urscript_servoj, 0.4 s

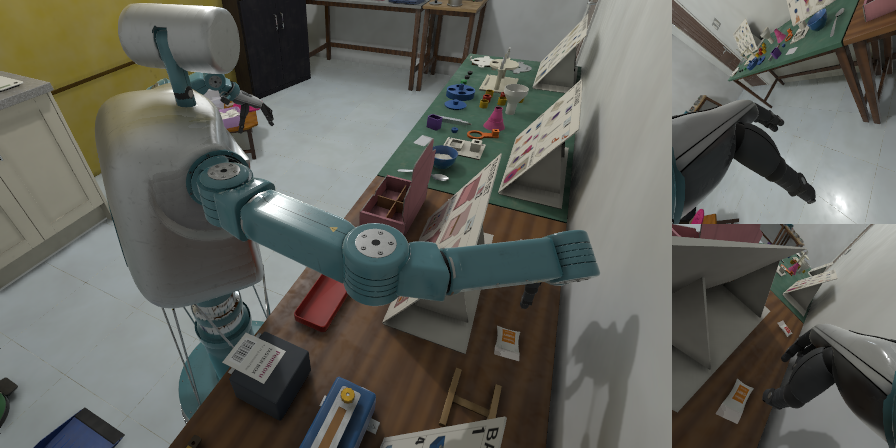R joints 96 70 -87 48 121 -70 -61, 528 -580 169, 1 0 -100, 84 54 1, 34, tips 15 13 124, 15 80 125, 7 44 74. L joints -36 56 55 133 66 -73 15, 348 448 138, 0 0 -100, -100 0 0, 96, tips 15 12 123, 21 -106 124, 4 -106 125. Torso joints 287. Base. Camera -34 -829 772, 37 67 -65, 87 -50 -2
servoj([1.6737, 1.2260, -1.5162, 0.8295, 2.1099, -1.2148, -1.0726]) # right
rq_move(165) # right
set_thumb([0.015, 0.013, 0.124]) # right
set_index([0.015, 0.080, 0.125]) # right
set_middle([0.007, 0.044, 0.074]) # right
servoj([-0.6359, 0.9860, 0.9519, 2.3259, 1.1576, -1.2754, 0.2581]) # left
rq_move(0) # left
set_thumb([0.015, 0.012, 0.123]) # left
set_index([0.021, -0.106, 0.124]) # left
set_middle([0.004, -0.106, 0.125]) # left
set_torso([0.287])
set_base([0.000, 0.000, 0.0000])

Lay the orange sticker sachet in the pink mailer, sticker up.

servoj([1.4809, 1.2075, -1.5925, 0.7871, 2.2941, -1.0211, -1.1814]) # right
set_index([0.015, 0.081, 0.125]) # right
set_middle([0.007, 0.044, 0.075]) # right
